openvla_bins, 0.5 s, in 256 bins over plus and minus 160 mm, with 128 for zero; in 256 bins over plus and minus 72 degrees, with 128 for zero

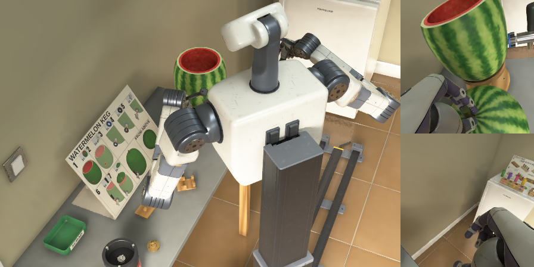R 299 -284 2102, -37 54 75, 11 -78 62, 25, tips 15 19 124, 15 75 126, 6 43 74, -10 40 66, -21 39 59. L -39 -61 2030, 27 66 70, 16 69 -71, 3, tips 15 -36 124, 24 -52 125, 6 -57 125, -10 -42 56, -22 -42 51. Base. Camera 1593, -5 -71 -70

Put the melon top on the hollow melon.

128 128 128 128 128 128 67 128 128 128 128 128 128 128 128 128 128 128 128 128 128 128 83 56 69 127 129 125 0 128 128 128 128 128 128 128 129 128 128 128 128 128 128 128 128 128 128
